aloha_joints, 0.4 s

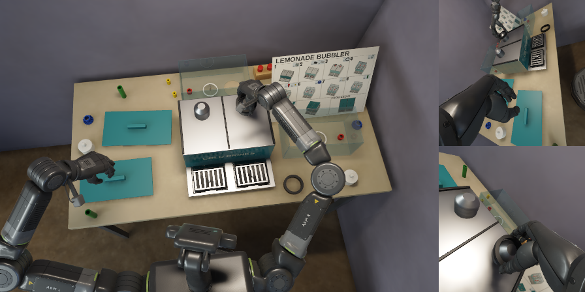R joints 139 36 -118 69 112 -55 9, 698 -227 219, 0 2 -100, 94 34 1, 71, tips 15 3 127, 19 90 128, 3 88 125, -13 88 122, -28 90 109. L joints 151 68 -96 104 124 -86 -11, 440 273 301, -4 5 -100, -57 82 6, 17, tips 15 -31 125, 20 -63 125, 4 -63 125, -12 -63 122, -28 -65 109. Torso joints 112. Base. Camera 98 -47 1343, 36 -5 -93, -12 -99 1
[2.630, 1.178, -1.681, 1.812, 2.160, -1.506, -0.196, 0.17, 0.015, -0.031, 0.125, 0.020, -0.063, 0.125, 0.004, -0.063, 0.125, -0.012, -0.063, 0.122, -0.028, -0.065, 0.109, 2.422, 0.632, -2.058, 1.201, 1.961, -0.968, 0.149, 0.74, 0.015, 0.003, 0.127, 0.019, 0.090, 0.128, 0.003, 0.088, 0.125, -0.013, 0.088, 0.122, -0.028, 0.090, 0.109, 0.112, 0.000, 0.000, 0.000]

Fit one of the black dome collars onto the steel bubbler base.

[2.630, 1.175, -1.681, 1.808, 2.160, -1.506, -0.197, 0.17, 0.015, -0.031, 0.125, 0.020, -0.063, 0.125, 0.004, -0.063, 0.125, -0.012, -0.064, 0.122, -0.028, -0.065, 0.109, 2.387, 0.645, -2.100, 1.249, 1.944, -0.902, 0.171, 0.59, 0.015, 0.049, 0.121, 0.019, 0.069, 0.128, 0.005, 0.061, 0.120, -0.012, 0.088, 0.122, -0.028, 0.090, 0.109, 0.112, 0.000, 0.000, 0.000]
